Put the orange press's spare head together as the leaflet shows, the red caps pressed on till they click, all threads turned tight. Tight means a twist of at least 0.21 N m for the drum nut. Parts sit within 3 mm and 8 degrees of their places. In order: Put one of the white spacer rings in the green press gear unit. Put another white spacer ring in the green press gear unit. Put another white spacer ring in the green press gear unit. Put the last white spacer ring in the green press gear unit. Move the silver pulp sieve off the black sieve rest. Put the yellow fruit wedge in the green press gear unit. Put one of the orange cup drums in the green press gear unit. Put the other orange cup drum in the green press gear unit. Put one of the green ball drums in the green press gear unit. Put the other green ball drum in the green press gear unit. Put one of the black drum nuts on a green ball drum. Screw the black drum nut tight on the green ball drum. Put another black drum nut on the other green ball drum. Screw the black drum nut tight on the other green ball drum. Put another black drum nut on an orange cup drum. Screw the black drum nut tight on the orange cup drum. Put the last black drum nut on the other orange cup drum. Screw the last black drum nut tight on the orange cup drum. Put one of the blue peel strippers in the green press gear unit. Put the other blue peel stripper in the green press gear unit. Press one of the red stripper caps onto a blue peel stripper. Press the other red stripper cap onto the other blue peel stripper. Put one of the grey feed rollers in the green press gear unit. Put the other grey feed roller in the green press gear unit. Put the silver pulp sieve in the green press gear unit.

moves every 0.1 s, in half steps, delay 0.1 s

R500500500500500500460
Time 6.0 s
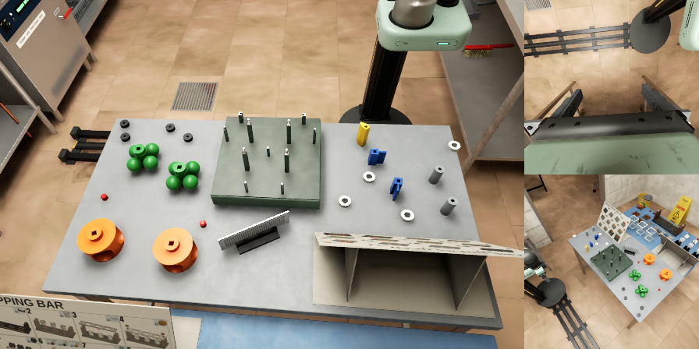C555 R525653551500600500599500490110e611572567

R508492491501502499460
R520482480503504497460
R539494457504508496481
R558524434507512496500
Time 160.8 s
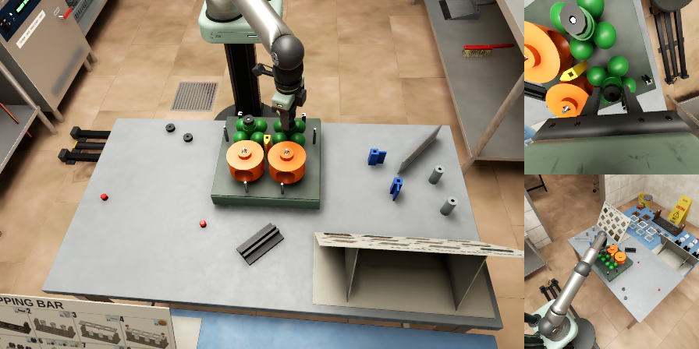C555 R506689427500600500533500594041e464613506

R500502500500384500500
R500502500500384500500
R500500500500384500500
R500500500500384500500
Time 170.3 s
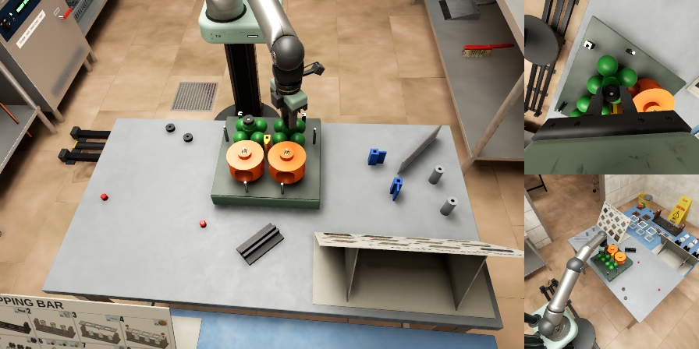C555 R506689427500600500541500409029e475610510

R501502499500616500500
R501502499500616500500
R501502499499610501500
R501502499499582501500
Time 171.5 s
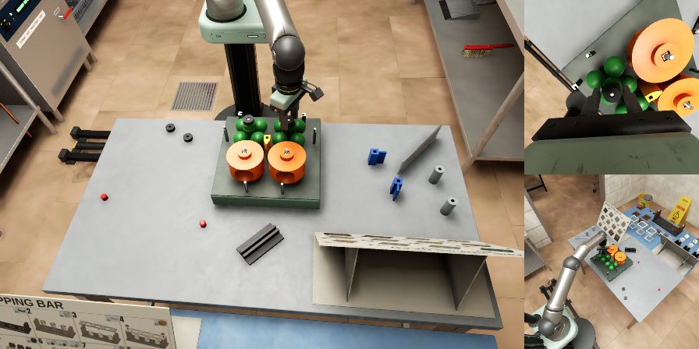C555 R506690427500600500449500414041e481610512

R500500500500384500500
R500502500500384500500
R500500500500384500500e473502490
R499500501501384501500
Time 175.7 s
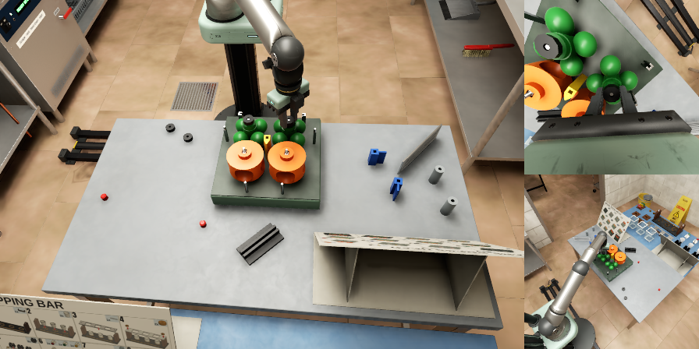C555 R506690427500600500584500555029e467612507

R501500499499612501500
R501500499499614501500
R501500499500614500500
R501500499500614500500
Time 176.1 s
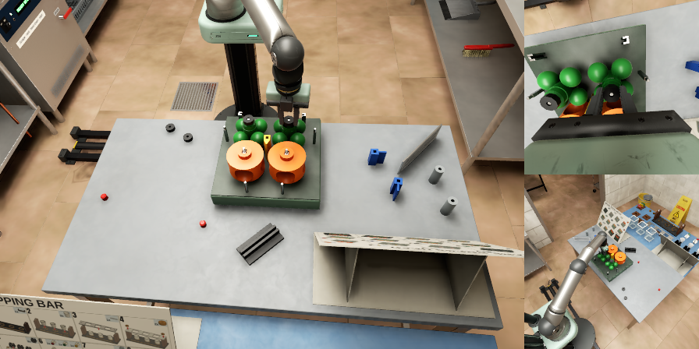C555 R506690427500600500596500472029e471611508

R501500499500614500500
R501500499500614500500
R501500499500614500500
R501500499500610500500e514502505
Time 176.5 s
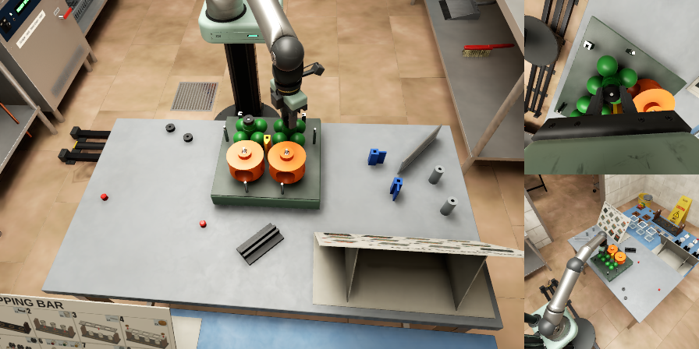C555 R506690427500600500531500405029e477610510

R501500499500586500500
R499500499500554500500
R499500499499528501500
hold
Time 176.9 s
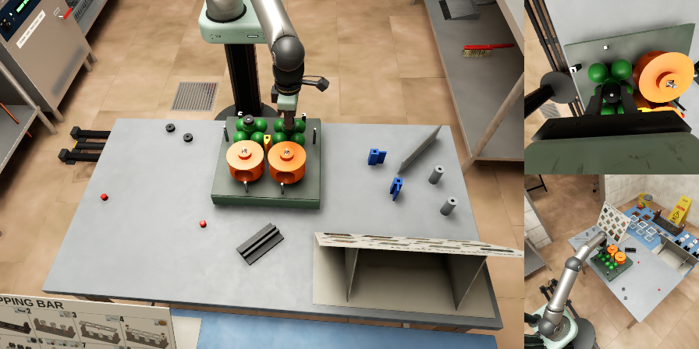C555 R506690427500600500481500402031e478610511

R500500500500504500500
hold
R499500499500510500500
R499500499500544500500
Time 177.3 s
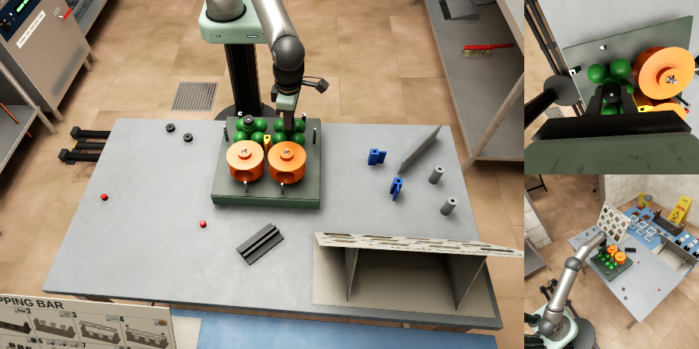C555 R506690427500600500476500403031e479610511

R500500500500574500500
R501500499500556500500
hold
hold
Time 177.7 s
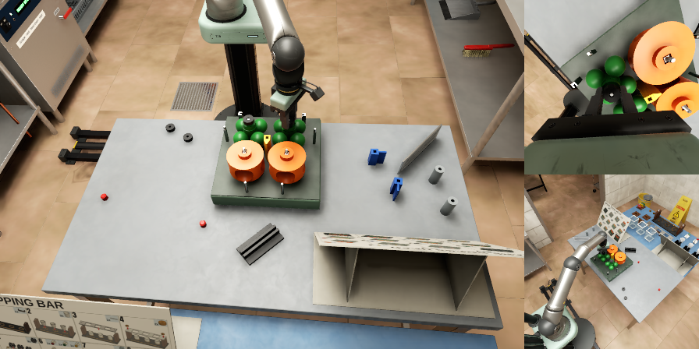C555 R506690427500600500442500419029e480611511

hold
R500500500500500500521
hold
hold
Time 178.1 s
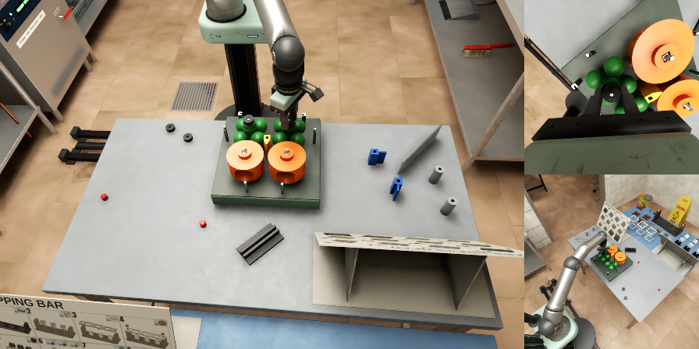C555 R506690427500600500442500419048e480611511

hold
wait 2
R494474503
R483452506500496500500
R447458518500474500500
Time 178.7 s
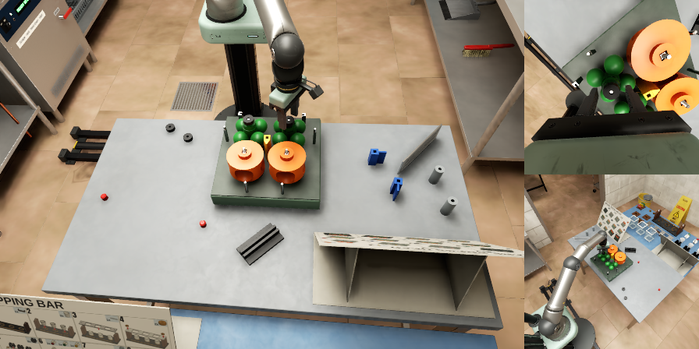C555 R504684428500600500443500418050e479608513

R410480527500452500500
R389494534500442500500
R385502538500438500500
R385508538500438500500
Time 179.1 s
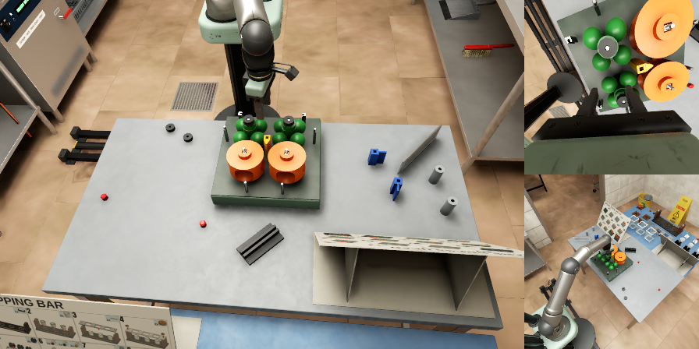C555 R485682434500600500475500403050e470597518

R386514537500440500500e427464521
R389530534501442501500
R392544534501444501500
R397552534501446501500
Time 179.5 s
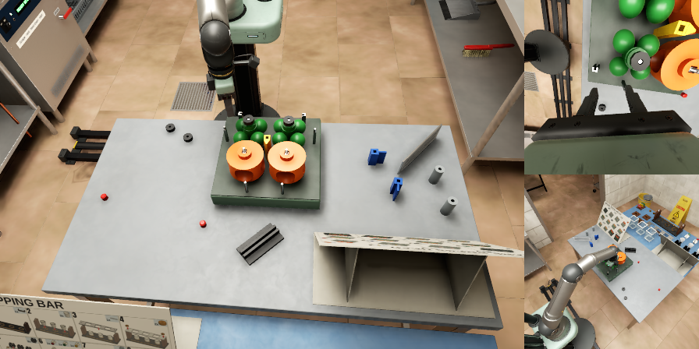C555 R457689443500600500525500403050e451588524

R397556534500448500500
R399558533500448500500
R399558533500446500500
R399558533500446500500
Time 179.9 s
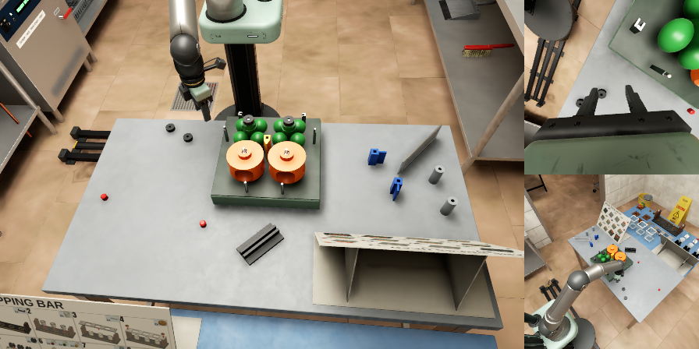C555 R435701451500600499562500421050e438589524

R399560533501448501500
R400558531501448501500
R404556530500450500500
R420544525500460500500e434524505
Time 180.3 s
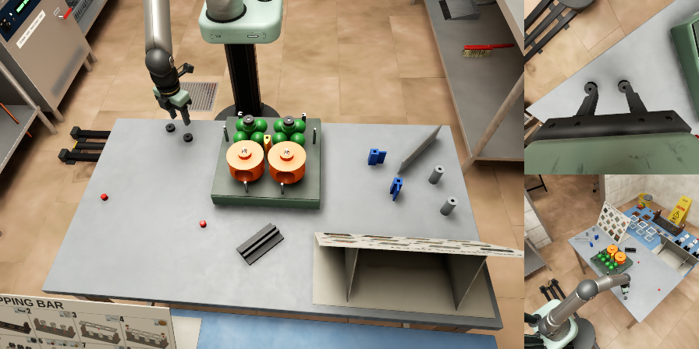C555 R415713457500600500585500448050e426592524

R445532519500470500500
R472516509500484500500
R489506503
hold
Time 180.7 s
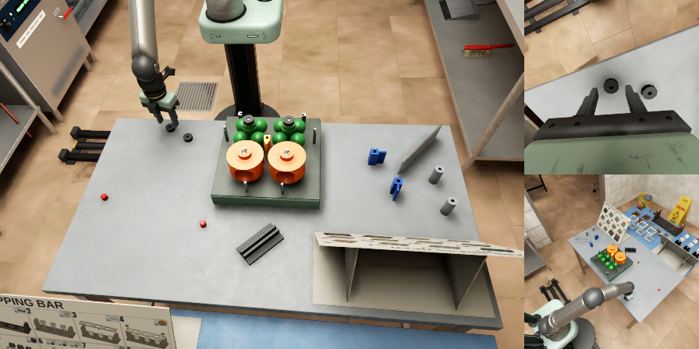C555 R405719461500600500593500465050e416596525

hold
R500500500500500500500
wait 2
R500512500
R500524500
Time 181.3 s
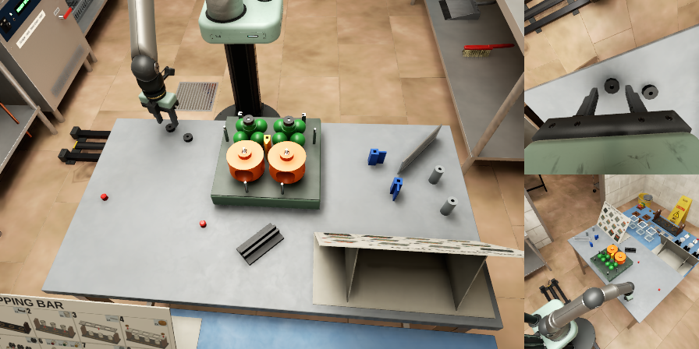C555 R405719461500600500593500464050e415597524

R500530500
R500528500
R500518500
R500510500500500500470
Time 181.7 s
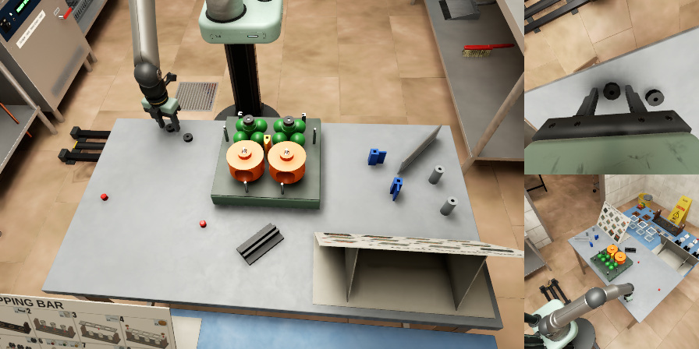C555 R405725461500600500593500464050e415600522

hold
hold
hold
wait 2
R503476497500498500500
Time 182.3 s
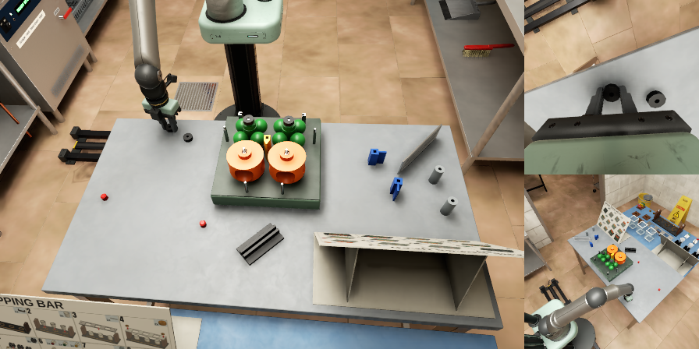C555 R405726461500600500593500464029e415601521

R506450491500492500500
R511426480500476500500
R517416469500462500500
R517426469500464500500
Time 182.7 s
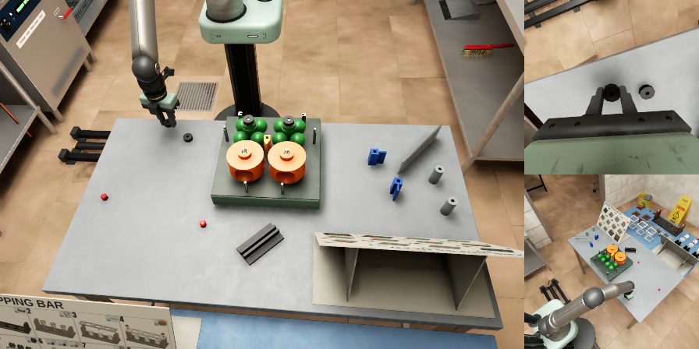C555 R406713457500600500597500477029e416595526

R514446474500472500500
R508472486
R503492497500496500500
hold
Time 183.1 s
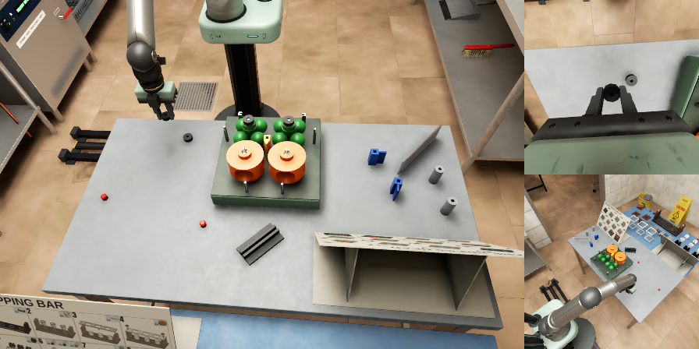C555 R409704453500600500600500493029e417593527

hold
B500504500
B500515500
B500530500
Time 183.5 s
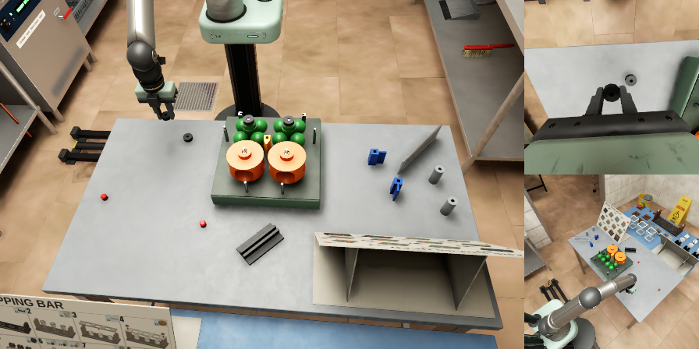C555 R410704453500600500600500494029e419593527

B500543500
B500552500
B500556500
B500555499
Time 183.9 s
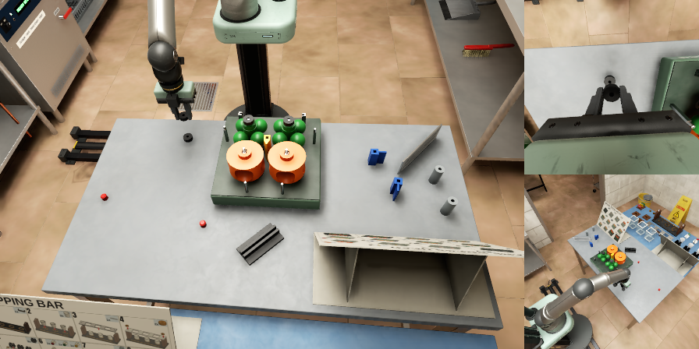C555 R426704451500600500600500494029e435593525

B500549499
B500539500
B500526500
B500511500
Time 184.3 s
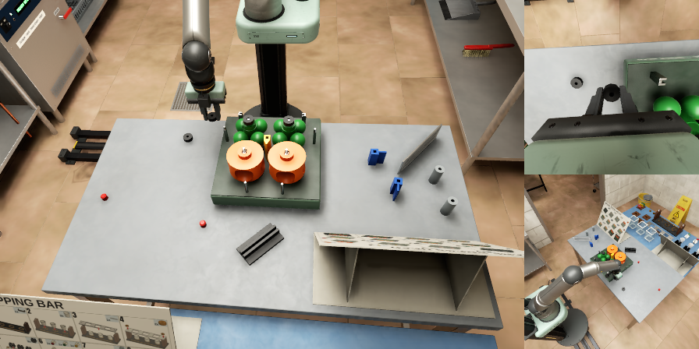C555 R450704449500600500600500494029e459593523

hold
hold
R510476484500484500500 B500501500
R519450466500464500500
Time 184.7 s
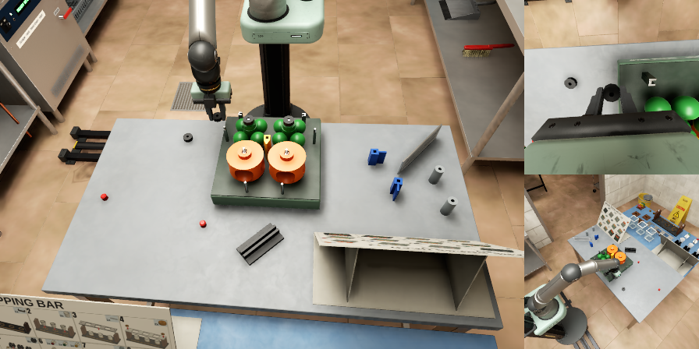C555 R450704449500600500600500493029e459593523

R528432452500446500500
R530426440500432500500
R534434433500426500500
R537450430500424500500
